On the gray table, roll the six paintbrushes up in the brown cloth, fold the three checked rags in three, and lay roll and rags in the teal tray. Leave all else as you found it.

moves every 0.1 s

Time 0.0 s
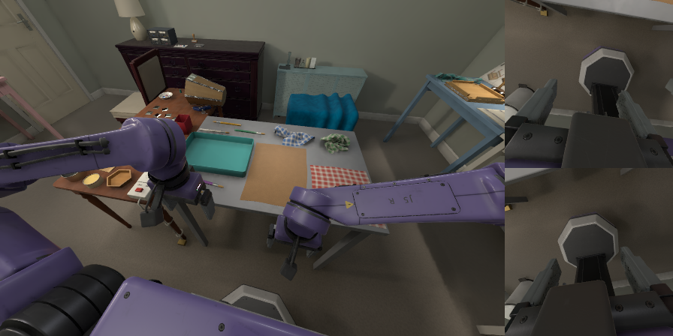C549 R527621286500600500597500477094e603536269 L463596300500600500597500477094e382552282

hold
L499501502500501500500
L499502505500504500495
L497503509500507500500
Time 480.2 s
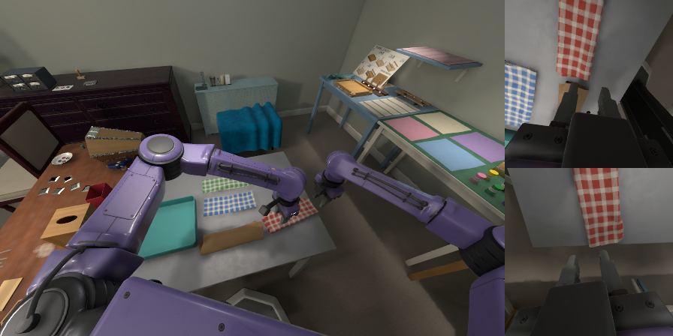C549 R569648338500600500461500592034e616581269 L529648321500600500538500408034e448570321

R498514500 L500514501
R497518500 L500518502
R495524501 L500524503
R495529501 L501529503500499500500e504520499
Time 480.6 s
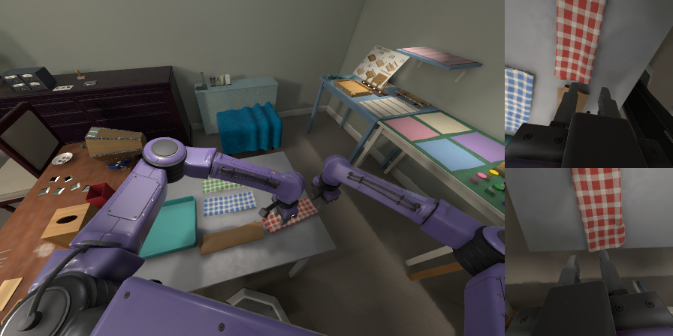C549 R568654338500600500461500592034e615583271 L529654321500600500538500408034e449573322

R495532502e492517504 L500532504
R494532501e491519504 L501532503
R494532502 L500532503
R495531501500500500500 L501531503
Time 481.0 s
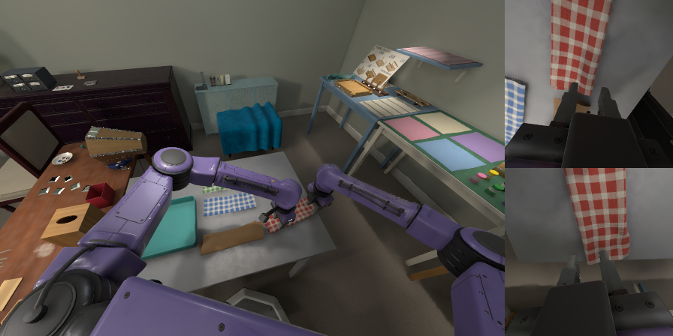C549 R566665339500600500461500592034e612589272 L529665323500600500539500408034e451580321

R496529501 L500529502
R498524501 L500525502
R499519500 L500519501500499499500
R500514500 L500514500
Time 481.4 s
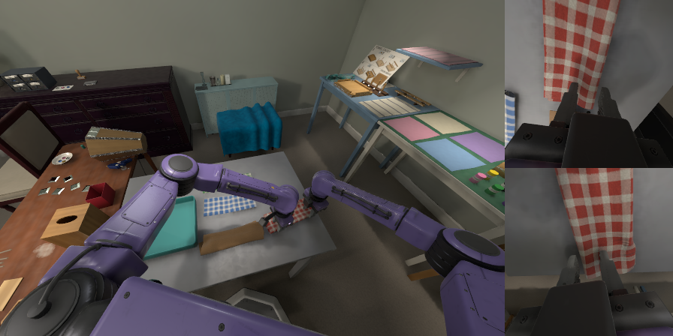C549 R565674339500600500461500592034e609593273 L529674323500600500539500408034e452585320

R500511499 L500510500e499510498
R500509500 L500509500500500500500e500509498
R499507500 L500508500
R499506500 L500507500
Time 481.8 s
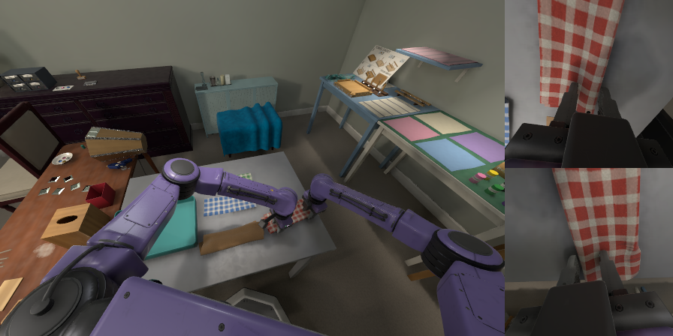C549 R565678339500600500461500592034e608594273 L529678324500600500540500408034e453588319

R500504500 L500505500
R500503500 L500503500
R500502500 L500501500500500500497
Re500504498
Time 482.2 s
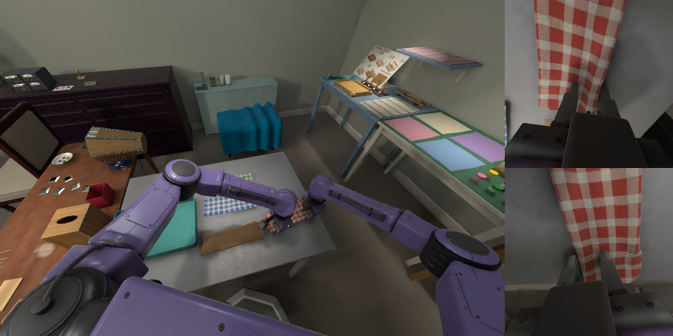C549 R565679339500600500461500592034e608595273 L529679324500600500540500408031e453589319

hold
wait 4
L500501500
R500502500 L500502500
L500503500
